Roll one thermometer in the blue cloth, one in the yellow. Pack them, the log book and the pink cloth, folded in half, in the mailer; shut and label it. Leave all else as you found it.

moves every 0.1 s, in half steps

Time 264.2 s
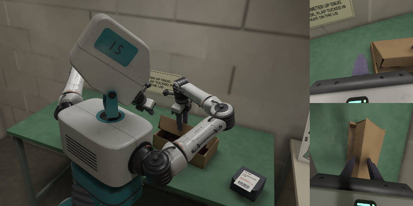C529 R544687531515597521554474580045e566622450 L503687562535574557586500448000e415608548

R500512500511500494500
R500512500511500494500
R500512500509500495500
R500512500509500495500
R499514498509500495500
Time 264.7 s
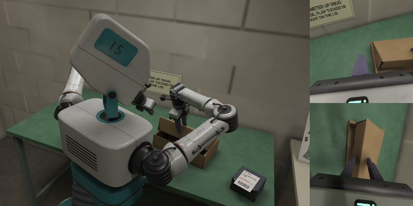C529 R543690530520594529553465577045e569622447 L503687562535574557586500448000e415608548

R499514498509500495500
R499514498509500495500
R499514498509500495500
R500514500509500495500
R500512500507500495500
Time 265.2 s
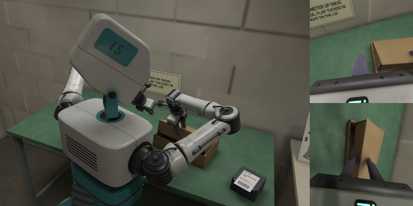C529 R543693529525590536551456574045e570622445 L503687562535574557586500448000e415608548

R500510500505500496500
R500508500
R501506502502500499500
hold
hold
R501504504
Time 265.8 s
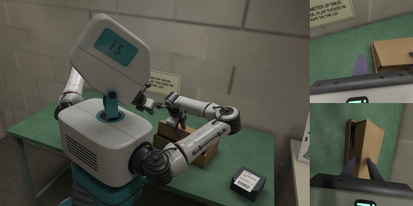C529 R542694529526589538550454573045e570623445 L503687562535574557586500448000e415608548

R501508504502500499500
R501514504504500499500
R501518502504500499500
R500518500503500497500
R500518500505500496503
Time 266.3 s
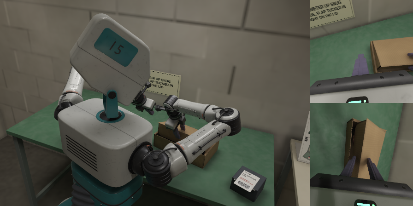C529 R542697529528587541549451572045e571624445 L503687562535574557586500448000e415608548

R500520500505500496500
R499520498504500499506
R497518497502500499500
R497514499
R497514497498500501500
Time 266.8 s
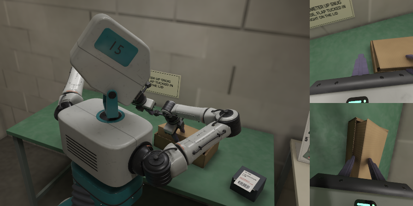C529 R542701528530585543548447570052e571626445 L503687562535574557586500448000e415608548

R497512497493500505504
R496508495488500509500
R497504497486500509500
R496506495485500510500e497496503
R496504495485500512504
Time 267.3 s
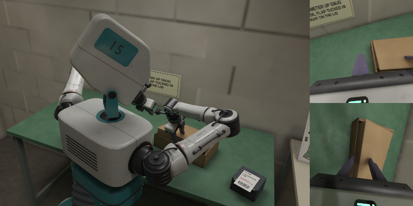C529 R541703527525590536551456574056e571626446 L503687562535574557586500448000e415608548

R496504495483500511500
R496506495485500510500
R496508495485500510500
R496506495485500510504
R496506495485500510500
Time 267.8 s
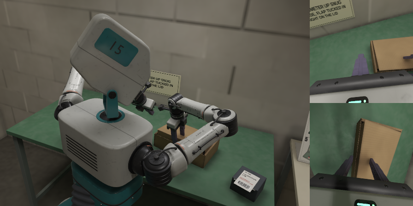C529 R540704526515597521555474580065e569628448 L503687562535574557586500448000e415608548

R496506495485500512500
R496510495485500510500
R497512497486500509500
R497514497490500508500
R497514497491500505500
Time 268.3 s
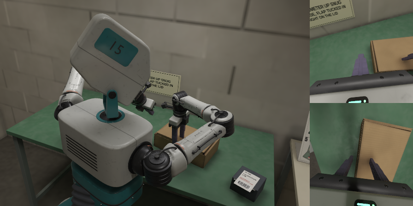C529 R539706525506599509556489582065e568631451 L503687562535574557586500448000e415608548

R497514499
R500514500
R500510500499500503500
R500506500
R500504500500500500500
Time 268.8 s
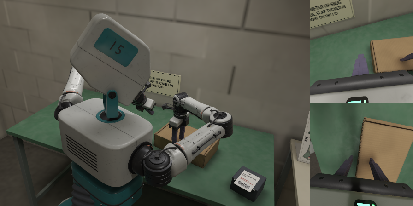C529 R539709524504600506556493582065e567632452 L503687562535574557586500448000e415608548

hold
hold
R501504502
R501506502
R501508504
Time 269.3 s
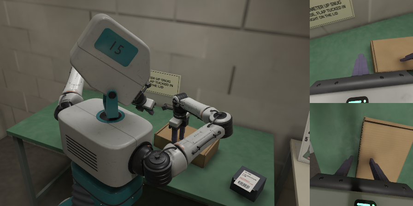C529 R539709525505600507556492582064e567633453 L503687562535574557586500448000e415608548

hold
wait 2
R501502502
R501496502500500500497
R500484500
R501472497500498500493
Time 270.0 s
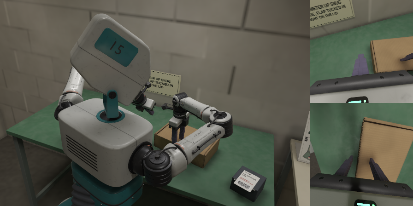C529 R539708525505600507556492582064e567632452 L504687562535574557586500448000e415608548

R505464492502496499500
R511464485506492500493
R518466480512488498500
R524470474513484495495
R531474469515478494500
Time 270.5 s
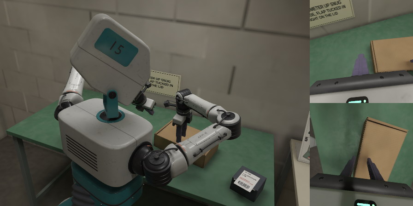C529 R543699520506599515548484586045e573628443 L504687562535574557586500448000e415608548

R537478467519474493495e537490422
R540480464521474492500
R540480464521474492496
R540480464519474493500
R539480462519474495496
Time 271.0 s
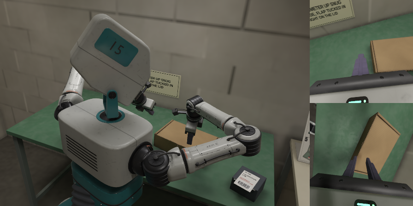C529 R554693510507593535524464590036e582628419 L504687562535574557586500448000e415608548

R537482462521474494500
R532486466519476495500
R518492480512486498500e506534447
Re506544487
Re505550509
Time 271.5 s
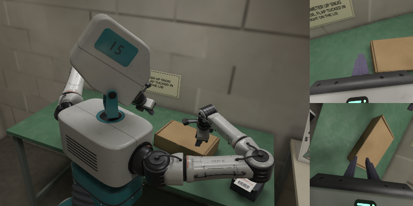C529 R560690504503587549508451587032e585637401 L503687562535574557586500448000e415608548

Re504550511
Re504546509
Re500548511 Le500502500
R501500502e499552513
Re497552514
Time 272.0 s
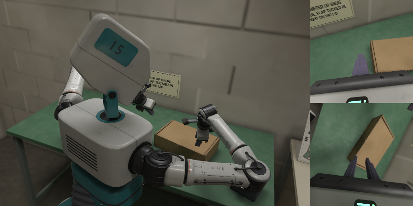C529 R560690504503588548508452587032e586650404 L504687562535574557586500448000e415608548

Re494554517
R500500500e491556521
Re489556521
Re485558523
Re482558526
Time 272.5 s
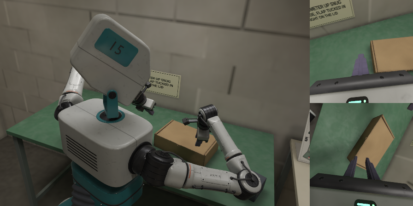C529 R560690504503587548508452587032e583666409 L504687562535574557586500448000e415608548

Re479558529
Re474558533
R500500500499500498497e470558535
R507500491506494498500e481540496
R518498478516484498500e498520437
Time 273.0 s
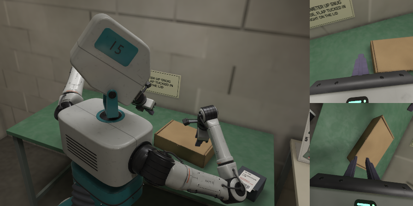C529 R561690503502587550506450586032e577680415 L503687562535574557586500448000e415608548

R524498467524478502500
R521502466525476503500
R518504468526476505500
R516506468526478505500
R516506468527478505500
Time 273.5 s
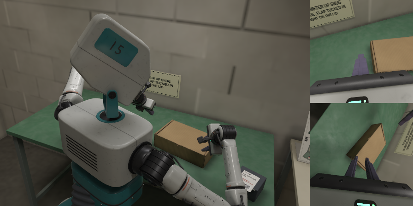C529 R566690494487573568491431572029e573683386 L503687562535574557586500448000e415608548

R518506468527478505500
R517506466526480505500
R515508466526480505500
R517510466527482505500
R518512463527488505500e444554487
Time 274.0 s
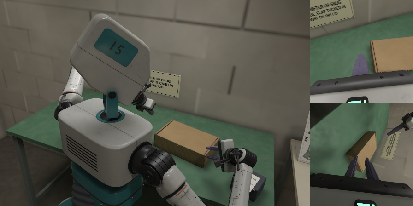C529 R571692485470552580483414549029e562690370 L503687562535574557586500448000e415608548

R517514461527494505500e436560494
R516516462528500506500e431554494
R517520461529506508500
R519522461530510510500
R519522461528512511500
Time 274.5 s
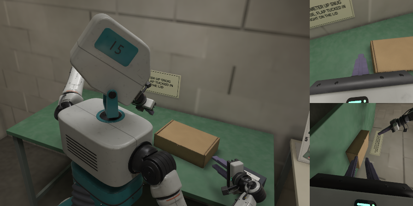C529 R576696475468528591489404526029e542705368 L504687562535574557586500448000e415608548

R519522461527514509500
R522522462524518506500
R522520462519520506500
R523520464514524503500
R526520467510528503500
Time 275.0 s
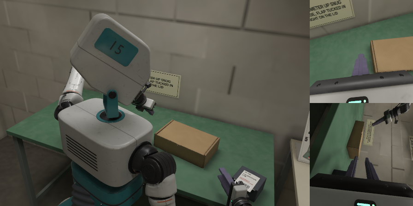C529 R583702463486504599498400504029e523712369 L504687562535574557586500448000e415608548

R526518467505532502500
R526518467504534500500
R525518469502534499500
R526518473502534499500
R528514477503536501500
